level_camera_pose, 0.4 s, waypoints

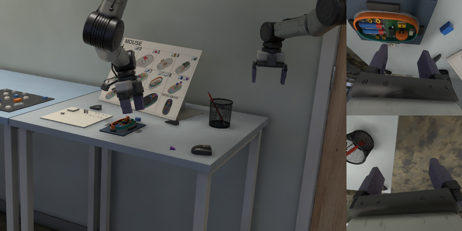R 371 344 1792, 1 100 0, 100 -1 -8, 94. L -114 472 1741, 24 96 -16, 54 0 84, 63. Base. Camera 542, 2 27 96, 100 -6 0
R593586698501600500600499492094 L471618685524596484554500584063 B500500500

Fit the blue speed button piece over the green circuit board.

L474617701548568444576501565035
